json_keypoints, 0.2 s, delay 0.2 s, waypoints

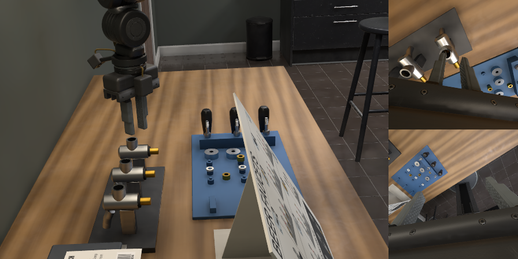R 457 21 511, 0 0 -100, 0 -100 0, 110. L 562 410 130, 0 0 -100, -33 -94 0, 26. Camera 67 1291 552, 35 -85 -40, -93 -36 -5
{"right": {"points": [456.7, 20.7, 630.7, 456.6, 85.6, 510.7, 456.7, -44.4, 510.7]}, "left": {"points": [561.6, 410.1, 249.9, 554.3, 388.4, 129.9, 569.5, 431.5, 129.9]}}

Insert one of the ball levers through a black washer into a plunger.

{"right": {"points": [455.9, 19.9, 630.5, 455.9, 84.9, 510.5, 456.0, -45.1, 510.5]}, "left": {"points": [541.7, 366.2, 262.6, 533.6, 343.9, 142.5, 549.9, 389.7, 142.7]}}
